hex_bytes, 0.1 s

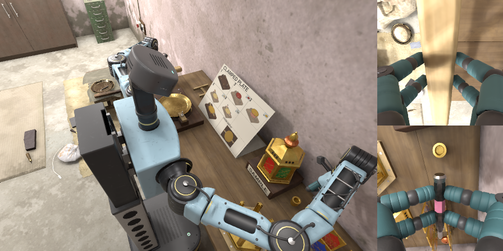R 462 722 319, -3 100 -1, 97 3 25, 4, tips 19 -10 107, 19 10 107, -19 10 107, -19 -11 107. L -211 821 1209, 7 100 2, 40 -1 -92, 33, tips 19 24 131, 19 -25 130, -19 -23 130, -19 23 131. Base. Camera 896, 0 74 67, 100 0 0

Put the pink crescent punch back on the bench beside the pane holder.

7D58469218037FD787FFF8008008008008008008008008008008008007F7801864800800800D6C800800800800800800800800800800800800800800800
